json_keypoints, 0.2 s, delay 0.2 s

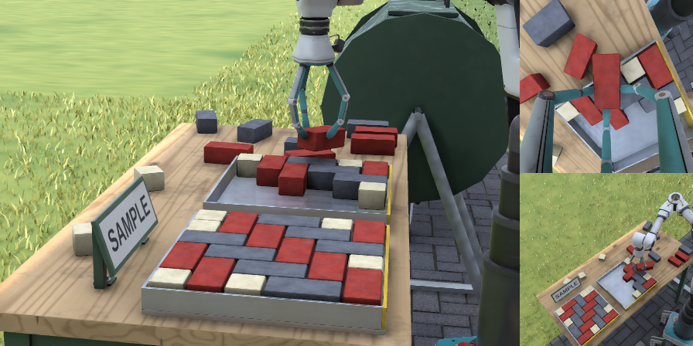R 460 -78 108, -2 -1 -100, -11 99 -1, 47, tips 0 -31 198, 31 17 199, -21 12 197. Base. Camera 905 1600 518, -19 -94 -28, -98 19 2
{"arm": {"points": [462.2, -76.0, 228.3, 463.8, -111.2, 108.7, 456.6, -44.3, 107.9], "thumb": [0.0, -31.2, 198.3], "index": [30.5, 16.8, 198.9], "middle": [-20.5, 12.4, 197.3]}, "base": [0.0, 0.0, 0.000]}

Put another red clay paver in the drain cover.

{"arm": {"points": [481.8, 29.1, 228.6, 491.1, 3.3, 108.9, 468.0, 50.2, 108.4], "thumb": [1.0, -7.3, 191.4], "index": [0.6, -9.2, 186.0], "middle": [-6.5, 2.4, 192.3]}, "base": [0.1, 0.0, 0.000]}
